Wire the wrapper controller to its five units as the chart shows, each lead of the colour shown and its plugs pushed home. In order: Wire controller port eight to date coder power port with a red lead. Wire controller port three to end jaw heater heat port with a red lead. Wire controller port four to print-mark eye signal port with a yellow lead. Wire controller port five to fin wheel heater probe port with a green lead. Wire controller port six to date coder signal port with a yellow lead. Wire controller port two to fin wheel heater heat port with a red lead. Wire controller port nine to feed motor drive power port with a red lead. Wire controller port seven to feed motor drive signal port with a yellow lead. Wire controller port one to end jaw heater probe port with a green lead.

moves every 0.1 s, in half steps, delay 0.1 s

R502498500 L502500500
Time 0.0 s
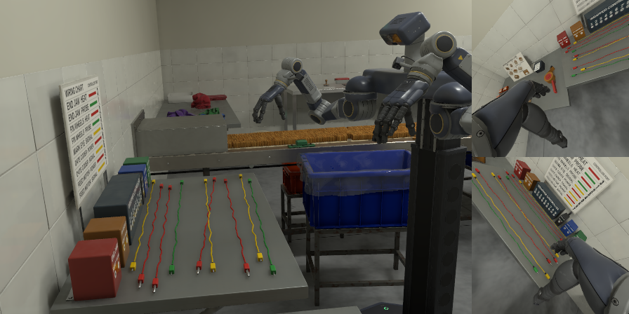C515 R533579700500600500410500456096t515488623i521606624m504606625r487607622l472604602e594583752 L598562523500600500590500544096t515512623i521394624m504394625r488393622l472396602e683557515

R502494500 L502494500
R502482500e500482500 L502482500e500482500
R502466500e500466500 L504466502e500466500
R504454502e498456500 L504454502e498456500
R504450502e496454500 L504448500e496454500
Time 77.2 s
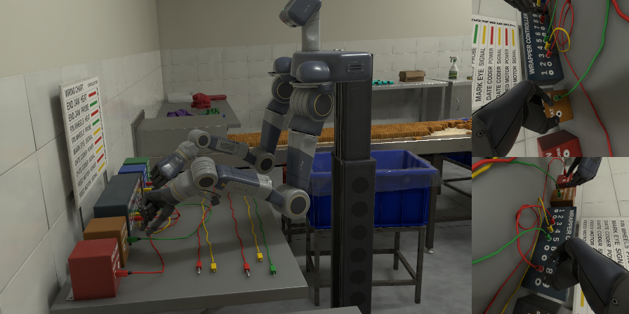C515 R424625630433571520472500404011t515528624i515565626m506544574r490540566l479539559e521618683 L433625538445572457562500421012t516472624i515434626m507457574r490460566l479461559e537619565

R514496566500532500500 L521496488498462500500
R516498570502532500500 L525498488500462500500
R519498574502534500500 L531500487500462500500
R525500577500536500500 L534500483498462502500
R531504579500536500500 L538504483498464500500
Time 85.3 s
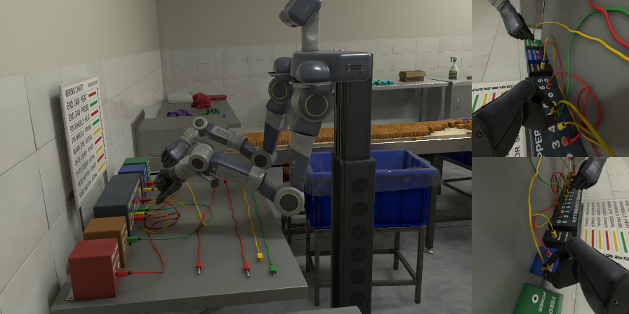C515 R420627692430570511488503401002t515534624i516558625m507545563r490542556l478542551e523618693 L429627604432571483524500403002t515466624i517443626m506455563r490457555l478458551e536620572

R474518494500470500500 L473516532500518502500
R474522494500480500500 L474520516502510500500t504484495
R476522496 L478524504
R486516497 L486516499
R494506497500500500500 L496506498
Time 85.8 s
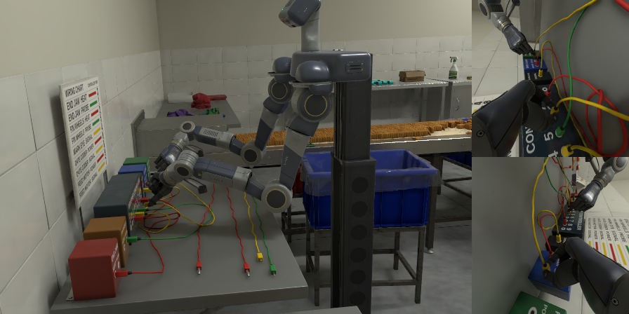C515 R413633690429570496509504400002t515534624i516558625m507545563r490542556l478542551e514613698 L421633612430571493510500401002t516466624i517443626m506455563r490457555l478458551e528617572

R500500498
L502500498
hold
hold
hold
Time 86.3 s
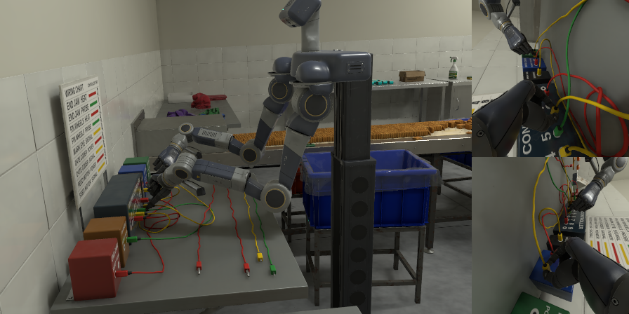C515 R412634690429570496509503400002t515534624i516558625m507545563r490542556l478542551e514612698 L420634612430571493510501401002t516466624i517443626m506455563r490457555l478458551e527617572

hold
L502498498
R502496498 L502498496
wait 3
R498498496500500498500 L498498500500502502500
R495500493 L492500499500504504500
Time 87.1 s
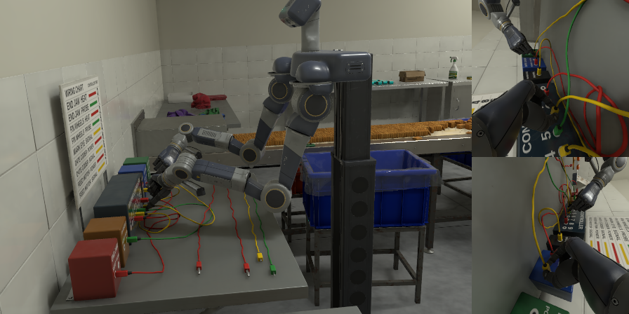C515 R412634689429571496509503400002t515534624i516558625m507545563r490542556l478542551e514612698 L420634611430571493510501400002t516466624i517443626m506455563r490457555l478458551e527617572

R493500493500500498500 L490500499
R490498495 L490498497500502502500
R488498499 L490498497
R488498499 L488498497
Lt501484495
